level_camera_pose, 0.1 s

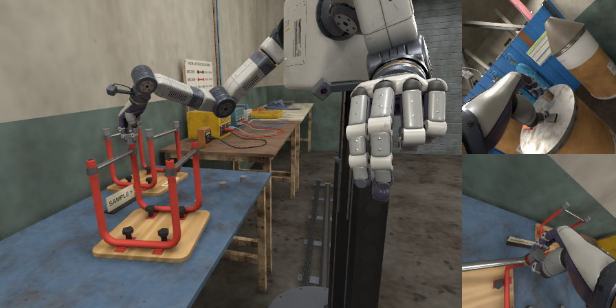R -362 178 977, 0 100 0, -75 0 67, 22, tips 14 28 124, 24 64 125, 6 66 125, -10 43 56, -22 42 51. L 135 97 253, -19 82 -53, 51 55 66, 40, tips 15 -19 124, 23 -74 126, 6 -75 125, -10 -40 66, -21 -39 60. Base. Camera 1201, -1 25 97, 100 4 0
R410545494500600500425500567022t500500500i500500500m500500500r500500500l500500500 L534524313481582447551555566040t500500500i500500500m500500500r500500500l500500500 B500500500

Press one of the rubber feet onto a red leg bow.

R410545494500600500425500567006t502518494i499492498m500493497r500500501l500500501 L534524313481582447551555566041
